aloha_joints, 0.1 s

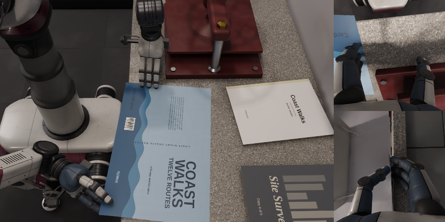R joints 148 118 -41 113 -73 92 129, 294 -489 10, 82 -57 3, 0 -5 -100, 0, tips 0 -6 143, 23 11 147, 0 11 145, -23 12 147. L joints 60 10 98 98 60 99 165, 409 -32 20, 1 5 -100, 17 98 5, 126, tips 0 76 145, 23 -74 147, 0 -74 147, -23 -74 146. Torso joints 326. Camera 431 -799 856, 2 57 -82, 100 -2 1
[1.051, 0.167, 1.713, 1.709, 1.051, 1.728, 2.877, 1.00, 0.000, 0.076, 0.145, 0.023, -0.074, 0.147, 0.000, -0.074, 0.147, -0.023, -0.074, 0.146, 2.587, 2.067, -0.707, 1.969, -1.272, 1.607, 2.246, 0.00, 0.000, -0.006, 0.143, 0.023, 0.011, 0.147, 0.000, 0.011, 0.145, -0.023, 0.012, 0.147, 0.326]

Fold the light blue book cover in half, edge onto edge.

[1.052, 0.156, 1.700, 1.698, 1.043, 1.737, 2.882, 1.00, 0.000, 0.075, 0.145, 0.023, -0.070, 0.147, 0.000, -0.074, 0.147, -0.023, -0.074, 0.147, 2.581, 2.044, -0.706, 2.003, -1.315, 1.658, 2.097, 0.00, 0.000, 0.000, 0.140, 0.023, 0.011, 0.147, 0.000, -0.001, 0.140, -0.023, 0.012, 0.147, 0.326]
